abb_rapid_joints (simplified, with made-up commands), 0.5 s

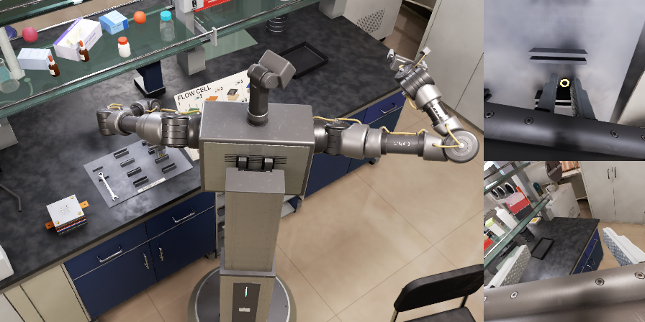R joints 61 113 -20 140 -61 -16 -28, 404 -541 644, 93 -22 -29, -28 -94 -18, 110. L joints 48 52 -77 87 -67 -23 -38, 438 411 22, 0 0 -100, 42 -91 0, 21. Torso joints 927. Base. Camera -1045 56 1710, 65 -1 -76, 3 -100 3
T_ROB_R: MoveAbsJ [61.3,113.1,-20.0,139.5,-61.4,-16.2,-28.3], v10, fine, tool0;
T_ROB_R: g_MoveTo 110.0;
T_ROB_L: MoveAbsJ [48.5,52.5,-77.0,87.3,-66.8,-22.7,-37.8], v10, fine, tool0;
T_ROB_L: g_MoveTo 20.6;
Set_torso [926.6];
Set_base [0.0,0.0,0.0];

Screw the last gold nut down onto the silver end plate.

T_ROB_R: MoveAbsJ [61.3,113.1,-19.9,139.5,-61.4,-16.2,-28.3], v10, fine, tool0;
T_ROB_L: MoveAbsJ [48.4,52.4,-77.0,87.3,-66.8,-22.8,-37.6], v10, fine, tool0;
T_ROB_L: g_MoveTo 15.0;
